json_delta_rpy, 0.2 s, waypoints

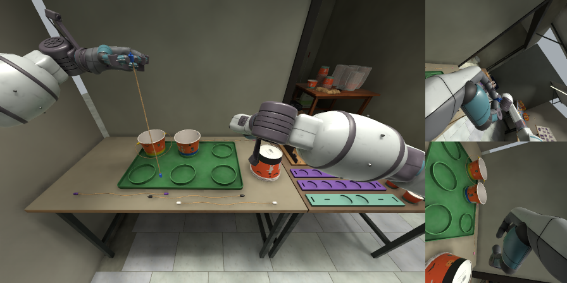R 715 -146 1107, 59 -46 -66, 68 73 10, 10, tips 24 37 133, 26 80 135, 8 54 93. L 658 214 1369, -71 -70 -6, -71 70 12, 0, tips 25 -45 133, 27 -69 135, 9 -56 79. Base. Head 0 35. Camera 223 0 1412, 82 0 -57, 0 -100 0

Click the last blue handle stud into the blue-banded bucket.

{"right": {"position": {"x": 1.3, "y": 33.8, "z": 2.4}, "rotation": {"roll": -2.8, "pitch": -3.2, "yaw": 1.6}, "thumb": {"thumb_x": 0.1, "thumb_y": -0.2, "thumb_z": 0.3}, "index": {"index_x": -0.4, "index_y": 0.1, "index_z": 0.4}, "middle": {"middle_x": 0.0, "middle_y": 0.8, "middle_z": -0.5}}, "left": {"position": {"x": 31.4, "y": -25.6, "z": 43.1}, "rotation": {"roll": -4.0, "pitch": 4.1, "yaw": 8.9}, "thumb": {"thumb_x": 0.9, "thumb_y": -8.0, "thumb_z": -3.9}, "index": {"index_x": 1.1, "index_y": 7.5, "index_z": -4.0}, "middle": {"middle_x": 0.0, "middle_y": 0.0, "middle_z": -0.1}}, "base": {"forward": -0.1, "left": 0.0, "turn_left": 0.0}}
